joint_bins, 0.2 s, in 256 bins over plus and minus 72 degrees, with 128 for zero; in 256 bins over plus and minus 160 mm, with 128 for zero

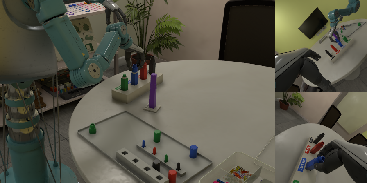R joints 17 26 -23 116 11 -82 33, 469 -217 129, 0 1 -100, 100 -4 0, 20, tips 14 29 124, 22 64 125, 4 65 125. L joints 68 23 -52 56 100 -69 -64, 592 103 234, 4 -26 -97, -17 95 -26, 96, tips 15 12 123, 21 -106 124, 4 -106 125. Torso joints 352. Base. Camera -444 -1375 747, 56 69 -45, 78 -62 2

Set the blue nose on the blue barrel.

130 112 126 124 98 109 154 14 128 128 128 128 128 128 128 128 128 128 128 128 128 128 128 128 255 128 128 128 128 128 128 128 128 128 128 128 128 128
